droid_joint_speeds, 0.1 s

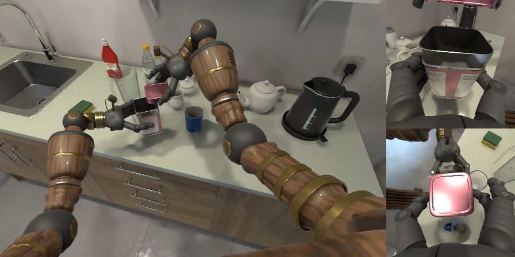R joints 59 -11 56 37 -109 16, 692 20 252, -7 64 -76, 99 13 2, 82, tips 0 -50 145, 23 77 145, 0 50 147, -23 77 145. L joints 34 7 62 82 -83 8, 688 80 146, 20 -95 -22, -98 -21 0, 74, tips 0 49 145, 23 -43 146, 0 -43 146, -23 -43 146. Torso joints 890. Camera 129 -11 679, 66 -10 -75, -15 -99 0

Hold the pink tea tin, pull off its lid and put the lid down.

[-0.67, 0.25, 0.86, 0.15, -0.07, 0.11, 0.46, 0.000, 0.000, 0.000, 0.000, 0.000, 0.000, 0.000, 0.000, 0.000, 0.000, 0.000, 0.000, -0.37, -0.08, 0.26, -0.06, 0.38, 0.03, 0.53, 0.000, 0.000, 0.000, 0.000, 0.000, 0.000, 0.000, 0.000, 0.000, 0.000, 0.000, 0.000, 0.000]
